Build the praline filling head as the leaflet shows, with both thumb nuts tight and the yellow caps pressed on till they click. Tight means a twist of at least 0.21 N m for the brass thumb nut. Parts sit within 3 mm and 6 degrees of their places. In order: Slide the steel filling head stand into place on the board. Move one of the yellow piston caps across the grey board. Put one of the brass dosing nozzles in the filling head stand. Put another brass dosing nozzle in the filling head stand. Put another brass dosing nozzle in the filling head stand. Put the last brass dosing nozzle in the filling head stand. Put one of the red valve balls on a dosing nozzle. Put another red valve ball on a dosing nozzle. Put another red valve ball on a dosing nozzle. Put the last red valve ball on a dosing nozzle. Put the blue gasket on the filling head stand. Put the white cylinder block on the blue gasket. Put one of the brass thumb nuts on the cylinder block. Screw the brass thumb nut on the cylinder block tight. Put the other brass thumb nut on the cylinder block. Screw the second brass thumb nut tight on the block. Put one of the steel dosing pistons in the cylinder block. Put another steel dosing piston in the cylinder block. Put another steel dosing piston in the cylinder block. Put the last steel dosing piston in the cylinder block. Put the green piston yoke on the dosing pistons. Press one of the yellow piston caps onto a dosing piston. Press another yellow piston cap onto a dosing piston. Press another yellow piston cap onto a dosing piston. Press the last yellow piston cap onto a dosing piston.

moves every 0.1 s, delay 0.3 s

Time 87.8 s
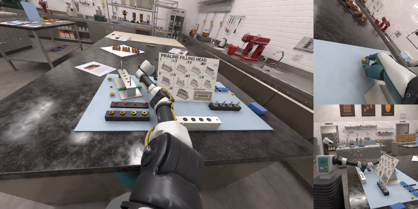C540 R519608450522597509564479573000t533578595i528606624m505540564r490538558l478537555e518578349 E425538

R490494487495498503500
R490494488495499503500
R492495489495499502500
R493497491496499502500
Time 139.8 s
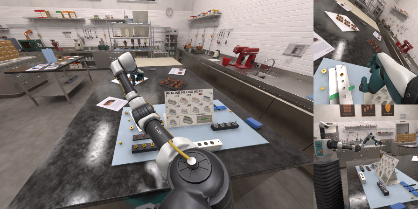C535 R466582427498599512525489596020t517522606i517571607m506544574r490540566l478539560e490584340 E442534

R512543468501505501500
R512541467501504501500
R512539465
R513538463499501500500
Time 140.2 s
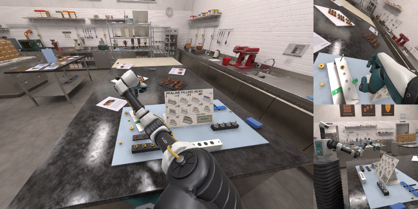C535 R471601417497599516534486593020t517522606i517571607m506544574r490540566l478539560e505603335 E442534

R512535461
R512534460498500500500
R513532458497500500500
R515530457496500500500
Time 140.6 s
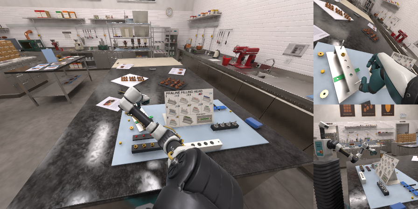C535 R475615405497599516536486592020t517522606i517571607m506544574r490540566l478539560e517613330 E442534

R516529456496499499500
R516527456496499499500
R516525455495499499500
R517523455494500499500
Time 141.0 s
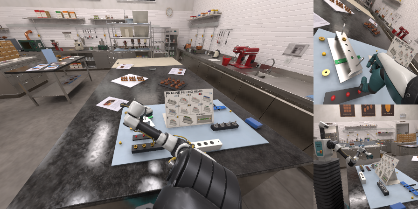C535 R481630386497599513536489593020t517522606i517571607m506544574r490540566l478539560e537620320 E442534

R517521457494500499500
R517519461494500499500
R515516467495501499500
R512513473496501499500
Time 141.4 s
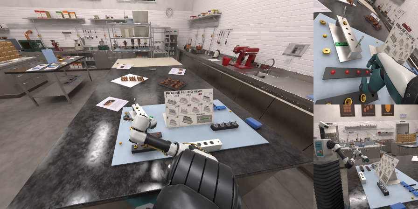C535 R488640369498600506535495593020t517522606i517571607m506544574r490540566l478539560e550621312 E442534

R508511481497501499500
R505508487498501498500
hold
hold
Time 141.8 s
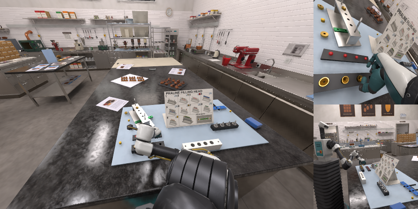C535 R494646358499600501536499593020t517522606i517571607m506544574r490540566l478539560e558621306 E442534

R498499499
hold
hold
hold
hold
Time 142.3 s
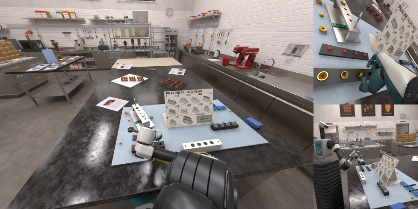C535 R495647356500600500537500593020t517522606i517571607m506544574r490540566l478539560e557623304 E442534

R496500500
hold
R496500500
hold
R498499499
hold
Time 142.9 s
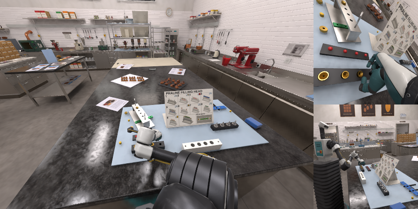C535 R495648356500600500537500593020t517522606i517571607m506544574r490540566l478539560e556624303 E442534

R499500499
R499509499
R498519500
R498523499
R498519499
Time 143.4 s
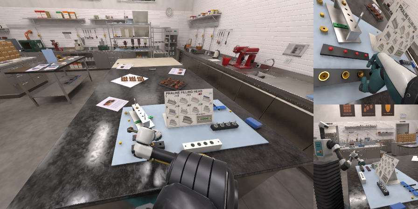C535 R494648356500600500537500593020t517522606i517571607m506544574r490540566l478539560e556624303 E442534

R499513499
R499507500
R499502500500500501500
Ri500501501
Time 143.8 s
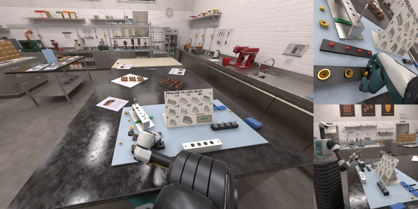C535 R494657356500600500537500593020t517522606i517571607m506544574r490540566l478539560e554628296 E442534

hold
Rt500505500i500496501
hold
Rt501504500i501496501
